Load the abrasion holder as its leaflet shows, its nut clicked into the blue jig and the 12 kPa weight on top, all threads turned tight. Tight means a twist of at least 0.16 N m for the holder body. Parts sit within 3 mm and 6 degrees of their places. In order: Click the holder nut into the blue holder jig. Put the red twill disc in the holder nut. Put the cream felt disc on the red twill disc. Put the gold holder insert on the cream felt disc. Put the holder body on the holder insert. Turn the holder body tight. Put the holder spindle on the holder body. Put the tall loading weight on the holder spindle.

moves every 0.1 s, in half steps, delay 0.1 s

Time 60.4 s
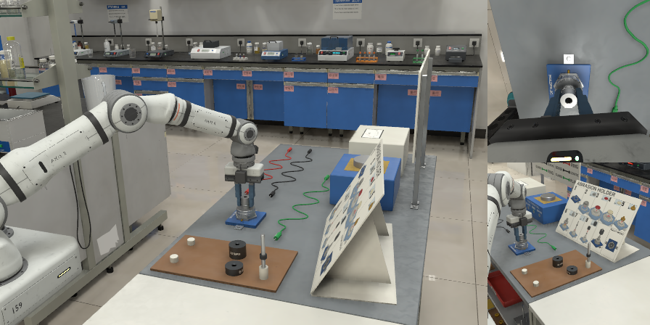C518 R496652611499600500593501462028e424563561

R500504502500552498500
R500504500500526498500
R500504500500510498500
hold
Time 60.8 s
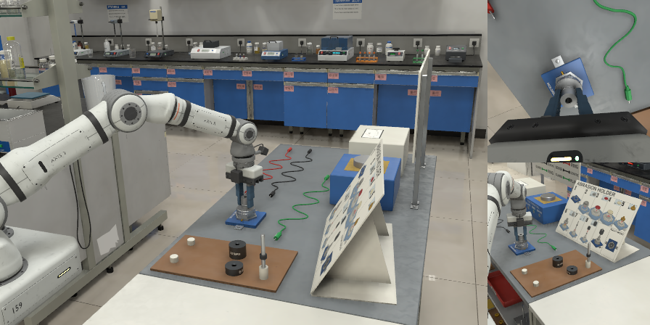C518 R496652611499600500575500434028e423562561

hold
R500504500500500498512
hold
hold
hold
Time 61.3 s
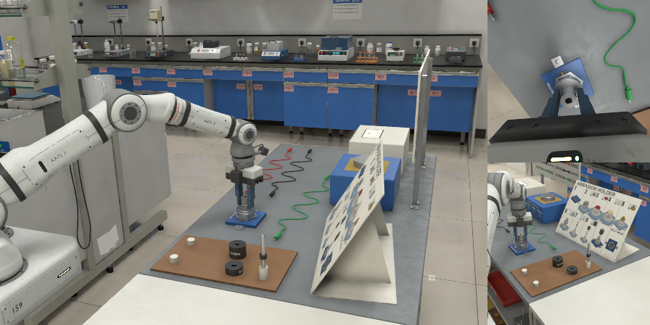C518 R496652611500600500575500434037e423562561

R500498500500480500500
R500498500498446500500
R500498500498414500500
R500498500498394500500
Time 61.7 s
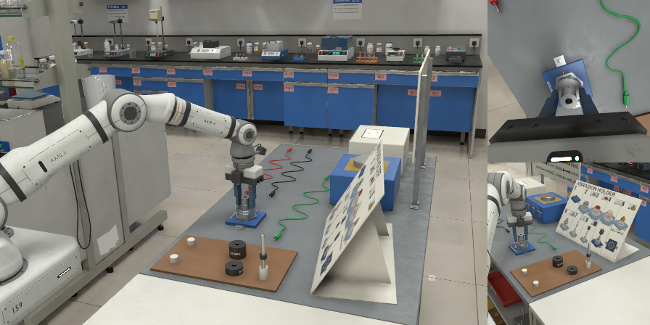C518 R496652611500600500589500454040e423562561

R500498500498384500500
R500498500498380500500
R500498500498380500500
R500498500500380500500
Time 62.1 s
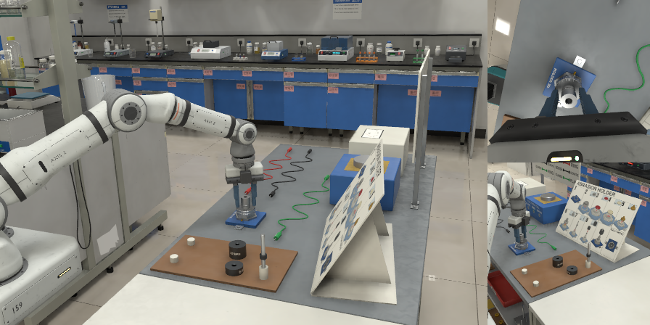C518 R496652611500600500594500534040e423562561

R500500500500384500500
R500500500498392500500
R498498500498410500500
R498498500498436500500
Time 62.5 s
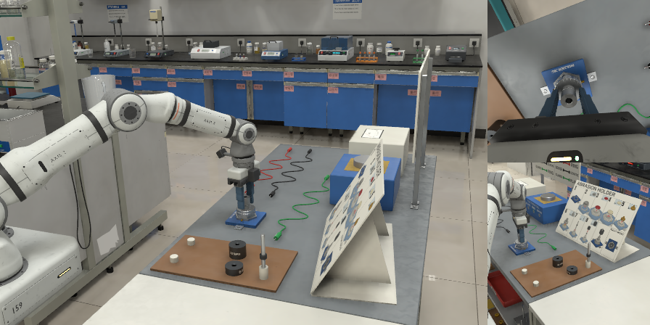C518 R496652611500600500549500587040e423562561

R500498500500464500478
R500500500500486500500
hold
R500500500500500500500
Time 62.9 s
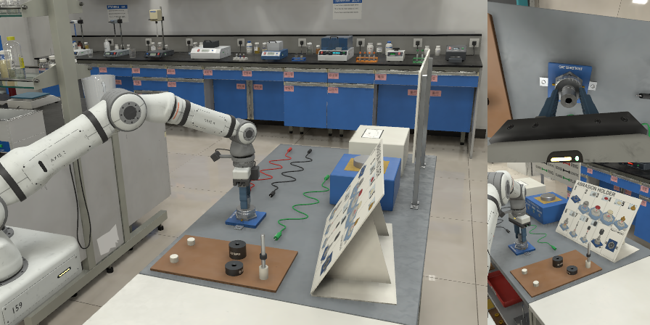C518 R496652611500600500519500598033e423562561

hold
hold
R500500500500518500500
R500502500502552500500
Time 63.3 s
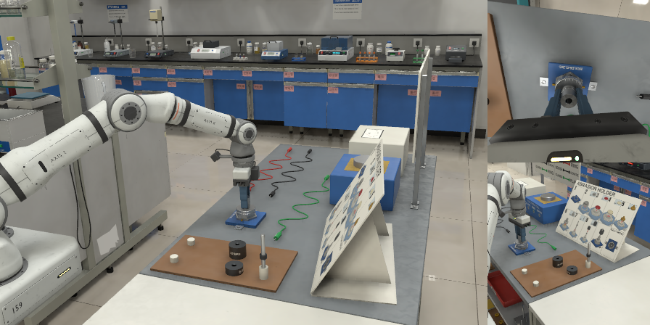C518 R496652611500600500519500598028e423562561

R500504500502584500500
R500504500502604500500
R500504500502614500500
R500504500504616500500
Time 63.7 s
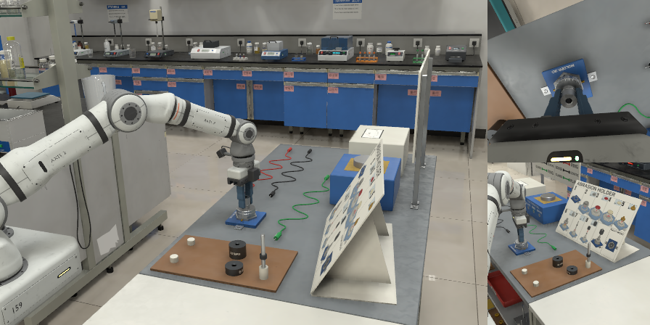C518 R496652611500600499565501576028e423562561

R500504500504614498500
R500504500502608498500
R500504500502588498500
R500504500502562498500
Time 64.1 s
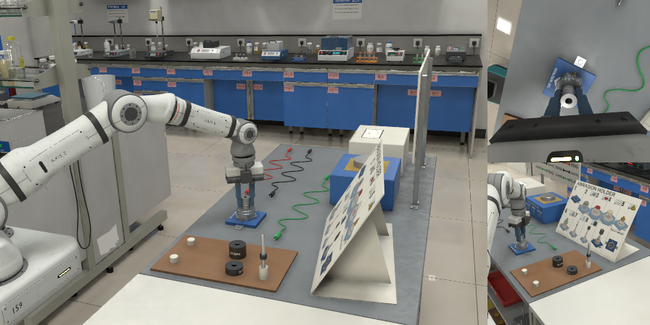C518 R496652611499600500600501506028e423563561

R500504500502538498500
hold
R500504500500506498500
hold
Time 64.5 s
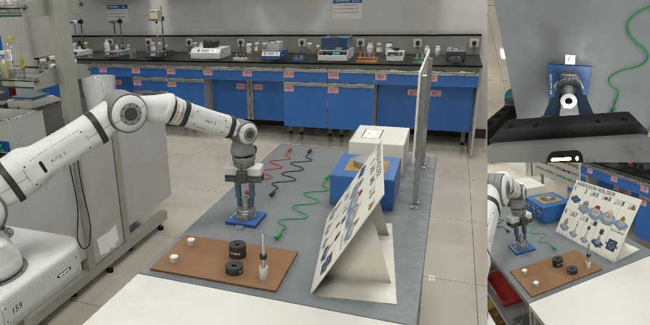C518 R496652611499600500597501476028e424562561

hold
R500504500500526498500
R500504500500550498500
R500504500500550498500
R500502500500534498500
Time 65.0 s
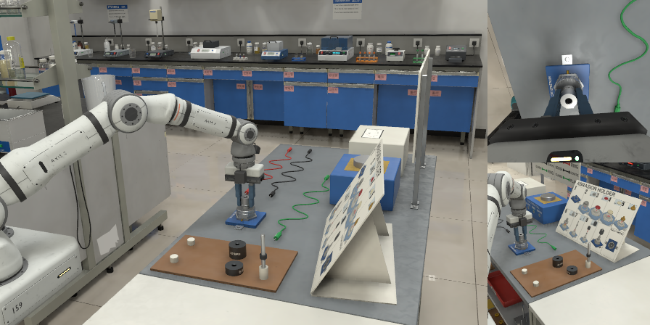C518 R496652611499600500592501461028e424563561

R500502500500518498500
hold
hold
R500502500500500498513
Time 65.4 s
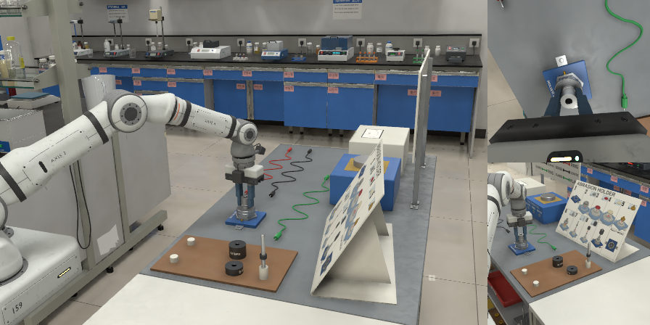C518 R496652611499600500584501447027e424562561

hold
hold
hold
R500498500498496500500
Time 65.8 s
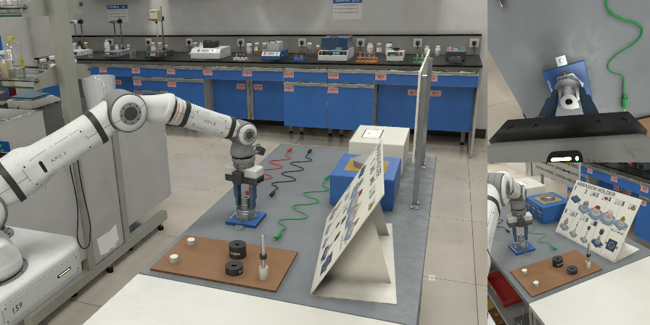C518 R496652611500600500584500446040e423562561

R500498500498476500500
R500498500500454500500
R498498498500442500500
R500498498500440500500
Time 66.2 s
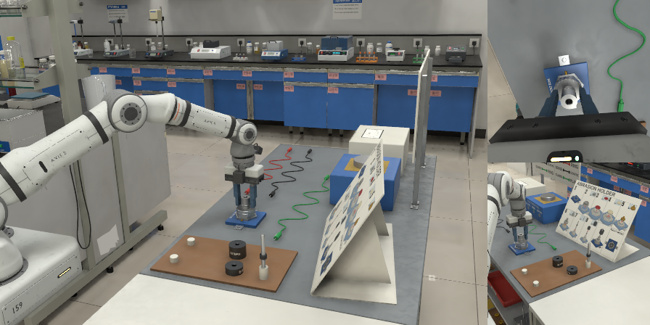C518 R496652611500600500594500466040e423562561

R500498500500452500500
R500498500500468500478
R500498500500484500500
hold
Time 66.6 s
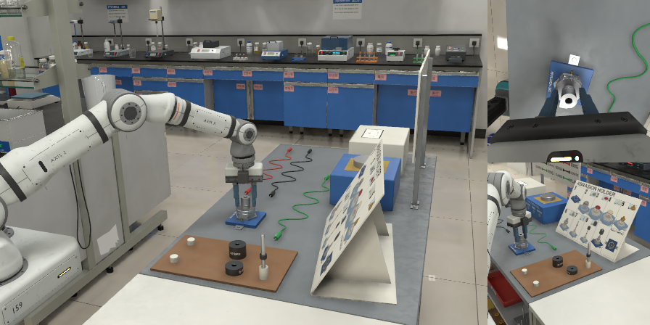C518 R496652611500600500600500495040e423562561

hold
hold
hold
R500500500500504500500
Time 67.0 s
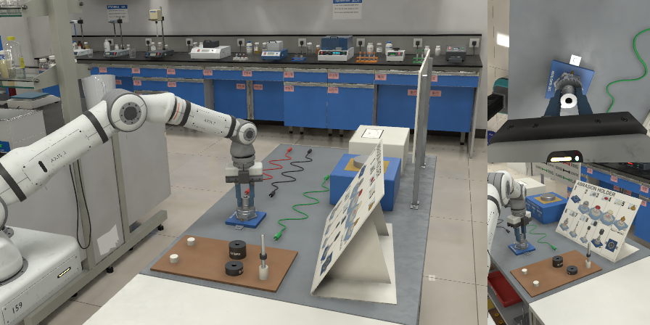C518 R496652611500600500600500496027e423562561

R500502500500526500500
R500504500500548498500
R500504498500548498500
R500504500500534498500
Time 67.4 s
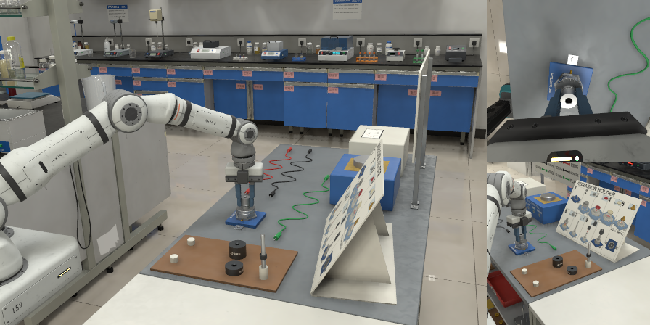C518 R496652611499600500597501476028e424562561

R500504500500518498500
hold
R500504500500504498500
hold
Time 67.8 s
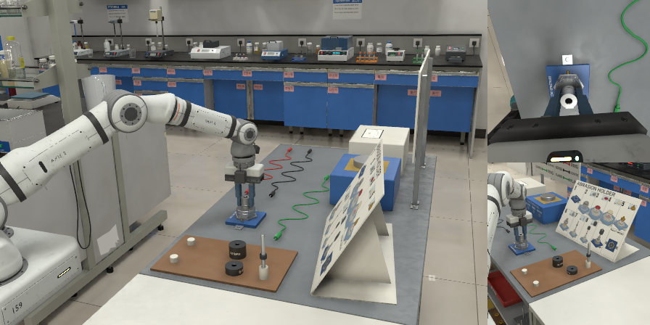C518 R496652611499600500594501467028e424562561

R500504500500506498500
R500504500500528498500
R500504500500548498500
R500504498498548498500
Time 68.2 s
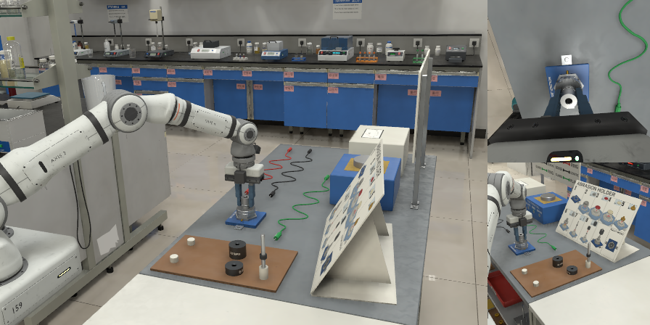C518 R496652611499600501589501455028e423562561

R500502500498534498500
R500502500500516498500
hold
R498502498500504500500
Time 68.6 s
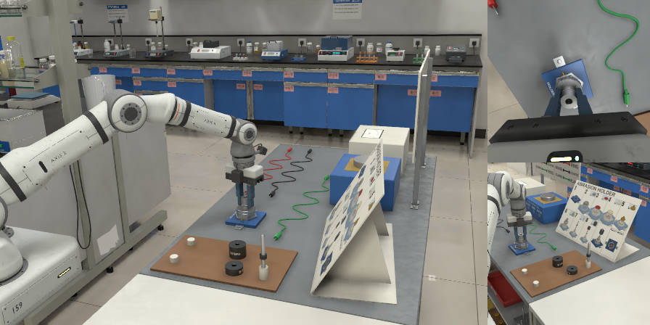C518 R496652611500600500580500440027e423562561

hold
hold
R498500498
R498498498
R498496498
R498494498
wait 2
R498494498498502500513
hold
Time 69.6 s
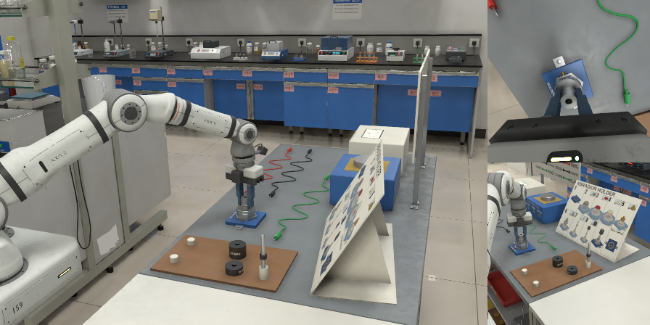C518 R496652611500600500579500439027e423562561

hold
hold
hold
hold
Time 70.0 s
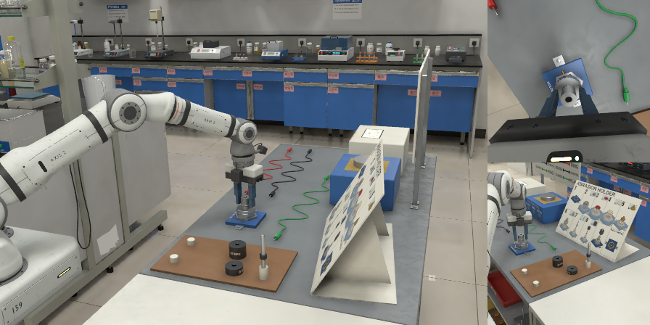C518 R496651611500600500579500438040e423562561

R500490500
R500476500
R493458490502500498500
R476446470504502496500
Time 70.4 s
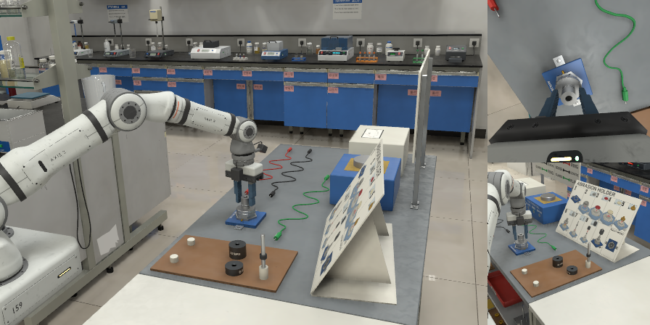C518 R496649611500600500579500438040e423561561

R461450446509504491497
R451470423513506487500
R451486409515506485500
R462490400517508483500
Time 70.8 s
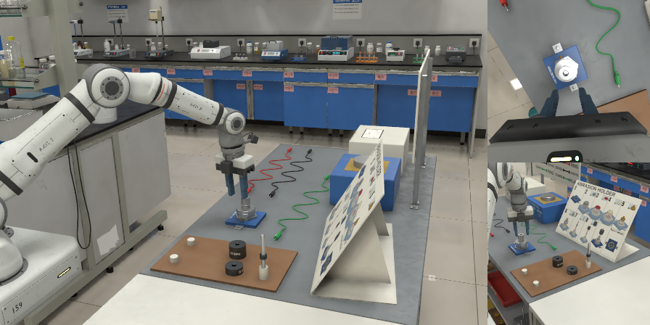C518 R488640598508599507577499436037e411537548

R476490394519508481497
R489490391519510481500
R497490390519510481500
R501488392519510479500
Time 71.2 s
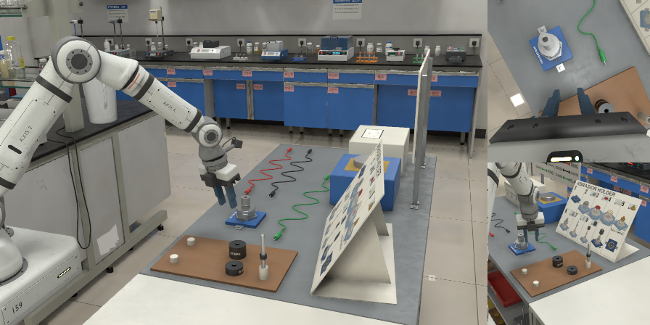C518 R484638579520596518573498431034e405526537

R503488392517508479496
R504490398517508481500
R508490402517508483500
R514490401517508483500
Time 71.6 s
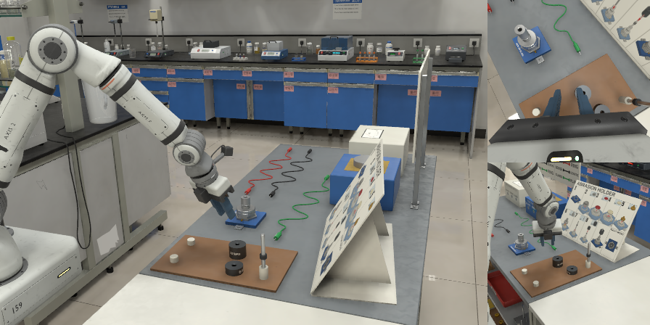C518 R485636555537588530567498426030e398518521

R520488397517508481500
R532488398517508481500
R544490400515508481500
R556492407513506485500
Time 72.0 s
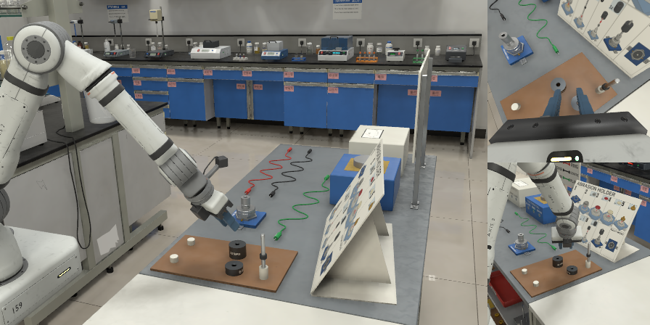C518 R490633534549578538562499422030e399518510

R557498419511504487500
R541510446506504492500
R522520473
R506514492500500500500
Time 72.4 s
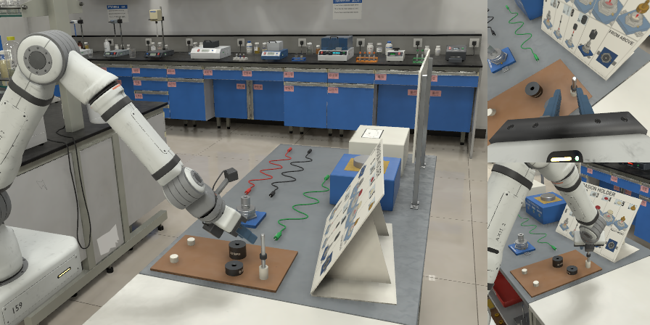C518 R500634520556571542559500420030e406523503

hold
hold
hold
R513508509
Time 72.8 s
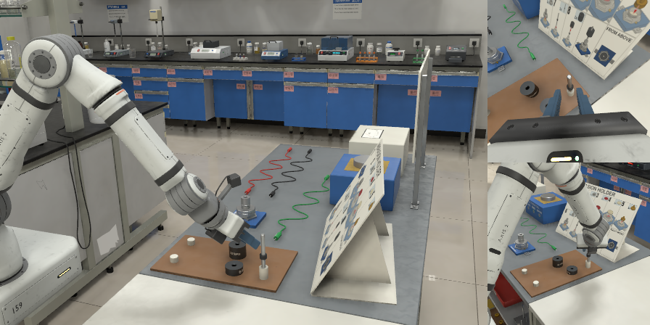C518 R500636520556571542560500420030e406523503

R527516514500502500500
R533520518
R529516518
R521512513
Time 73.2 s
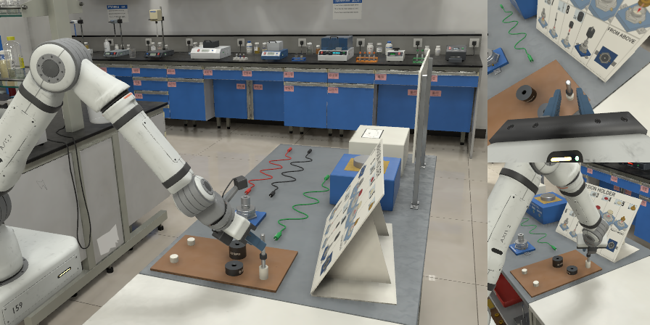C518 R505638522556572541559500419030e410526504

R513508509
R508504504
hold
hold
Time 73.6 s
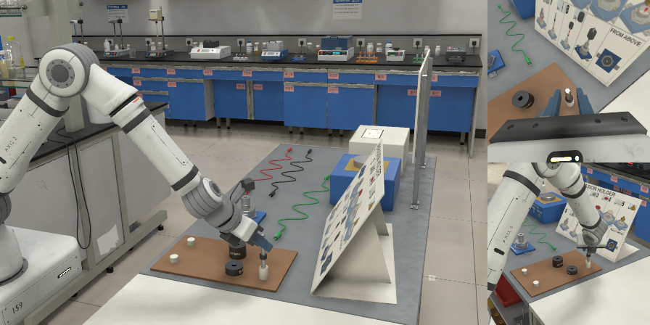C518 R508640524556572541559500419030e413528505

R500500502500500500470
hold
hold
hold
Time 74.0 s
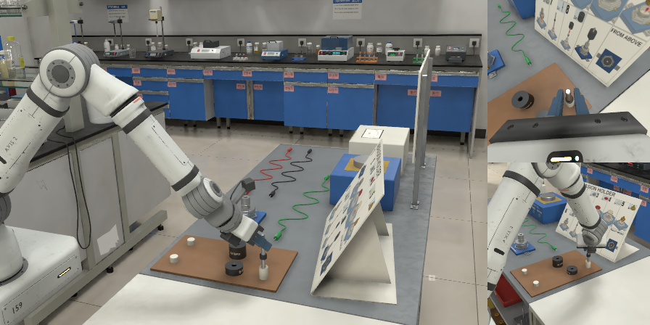C518 R508640524556572541559500419015e413529505

hold
hold
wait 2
R498484498
R498466498
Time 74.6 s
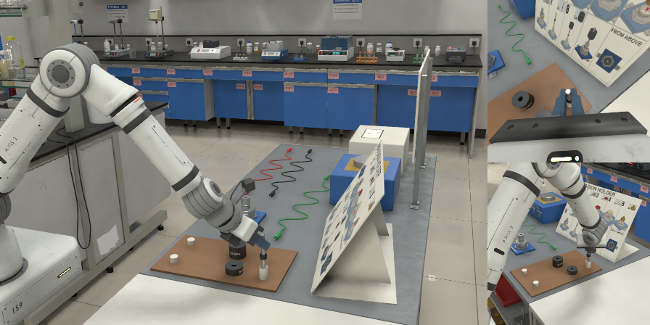C518 R508640524556572541559500419009e413529505

R500446498
R500438502
R495436520500498500500
R489440543500494498500
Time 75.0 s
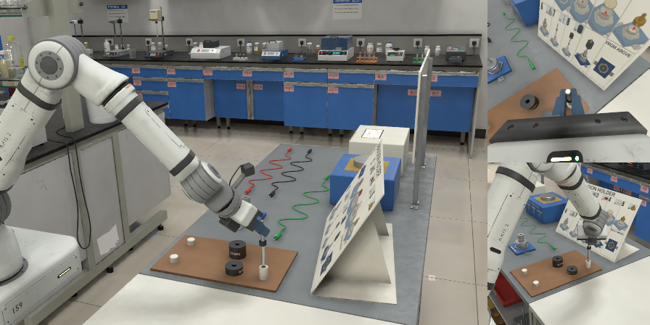C518 R508630525556572541559500419009e408524505

R484456573500486498500
R478476595500480500500
R476486607500476500500
R473488609500474500500
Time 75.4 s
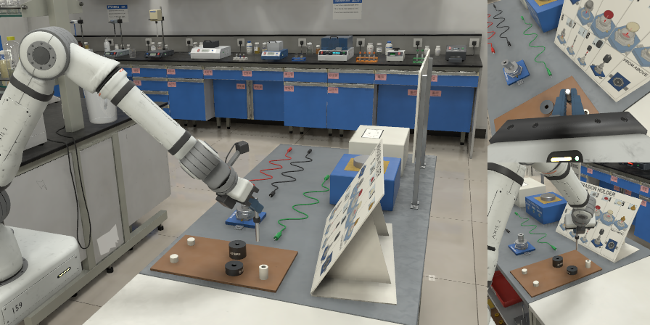C518 R504622540552571547567500426009e402520510

R472486606500474500500
R474486607500472500500
R474486607500472500500
R474486607500472502500
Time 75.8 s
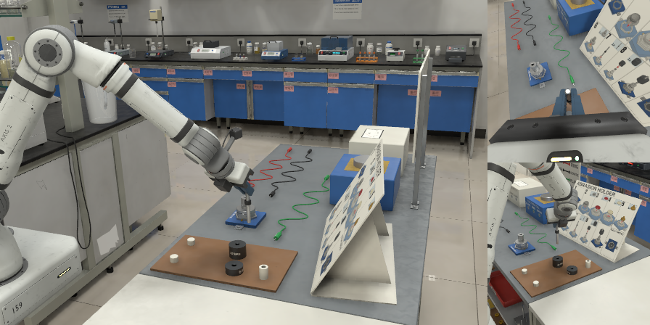C518 R499619563542572556580499440009e401520518

R474486607502474502500
R474486607502476500500
R474488603500480500500
R474490593500484500500
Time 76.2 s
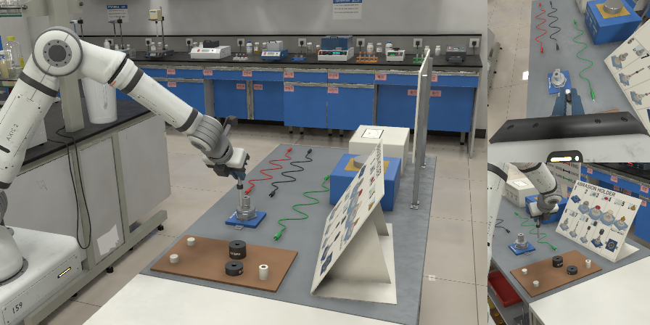C518 R492617587530572563590500457009e401521527

R482498567502490500500
R492506538
R497506516
hold
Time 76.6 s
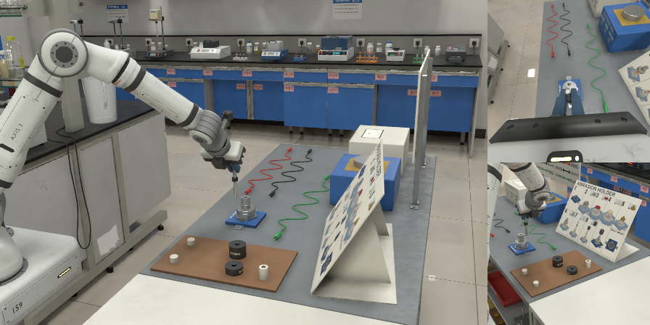C518 R490617597527572564592501461009e402522531

hold
hold
hold
hold
R509504519
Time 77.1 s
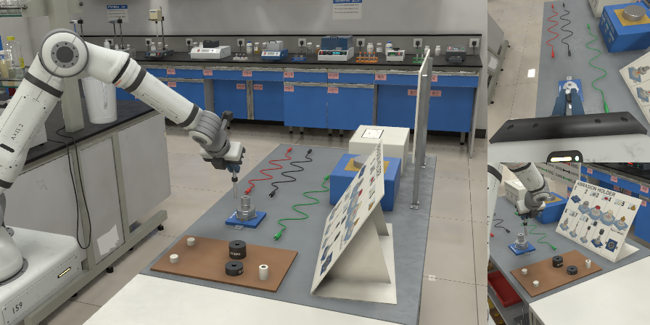C518 R490617597527571564592501461009e402522531

R518508539
R523512551
R521510551
R519508545
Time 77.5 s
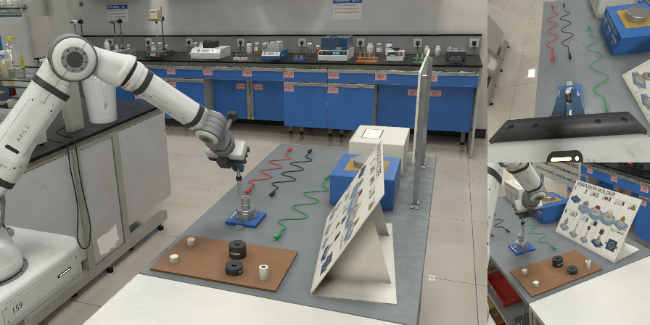C518 R493619605527572564592501461009e405526535

R518508541
R512510531
R509510519
R504510508
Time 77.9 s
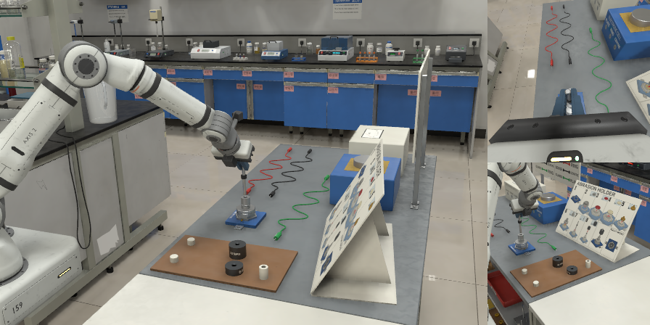C518 R496622612527572564592501461009e409531540

R502512502
R500516500
R498520500
R498514500
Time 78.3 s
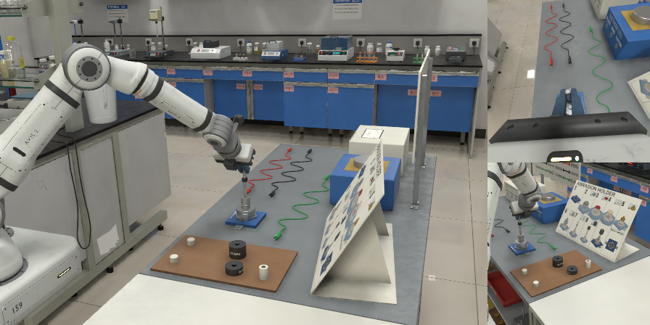C518 R496625613527572564592500461009e410532540

R500508502
hold
hold
hold
R500506500
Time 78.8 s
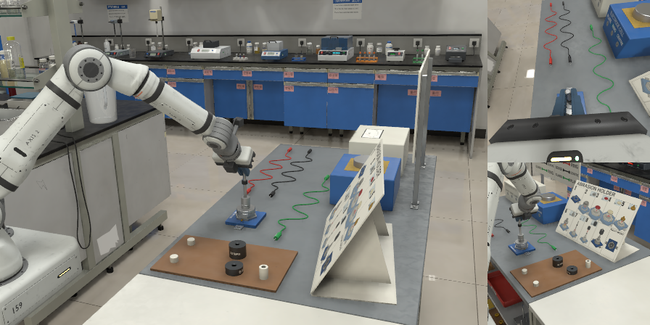C518 R496626613527572564592500461009e411532541

R500514500
R500520500
R500518502500500500517
hold
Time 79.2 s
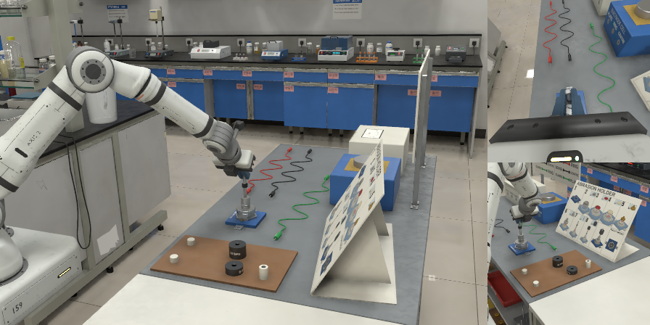C518 R497629613527572564592501461009e411533541

hold
hold
R500500498
hold
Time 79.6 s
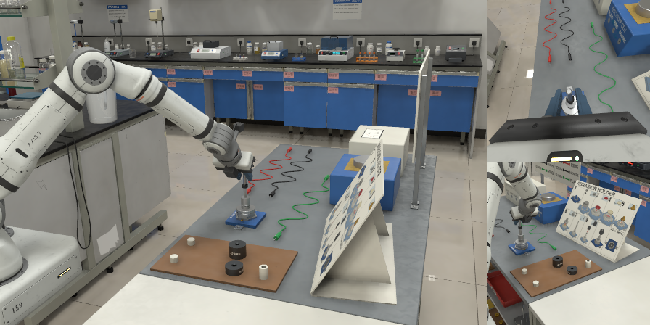C518 R496629613527572564592500461026e412534541

hold
hold
R493494486
R486490467500500500505
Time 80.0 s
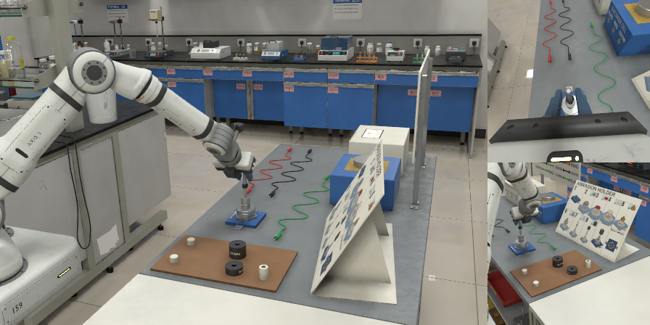C518 R496630612527572564592500461026e412533541

R482490437500504500500
R479502411500508500513
R484516395500514500500
R491530389498518500508
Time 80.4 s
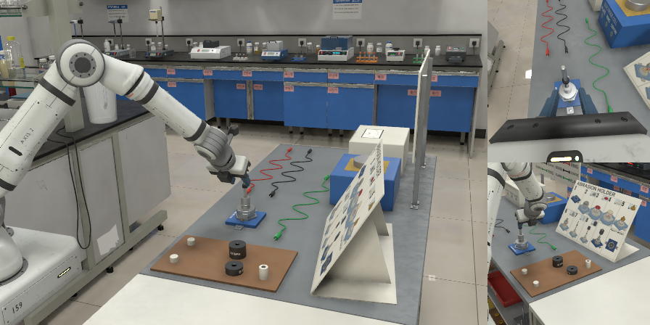C518 R493630595531571563590500456039e408527533

R495538387498522500500
R495538387498524502509
R495538387498524502500
R495538389498522500509
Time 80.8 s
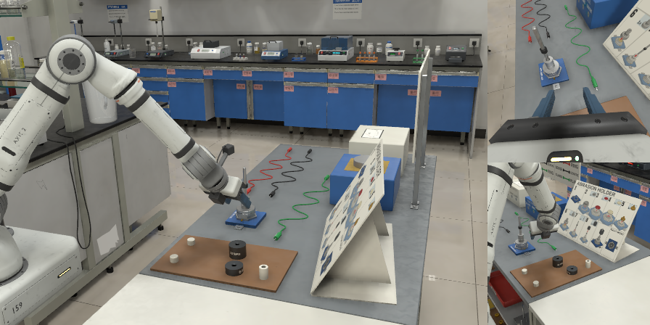C518 R492636575539572557582500443056e408525527

R494540393500518500500
R494540401500514500500
R494540432
R496536466498504500500
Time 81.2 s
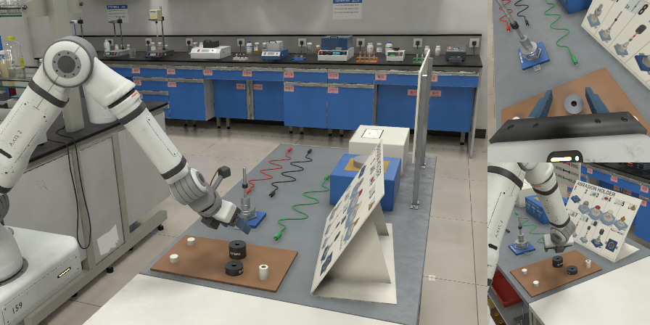C518 R491645553546572552575500434064e411526517

R498522492
hold
hold
R500498500
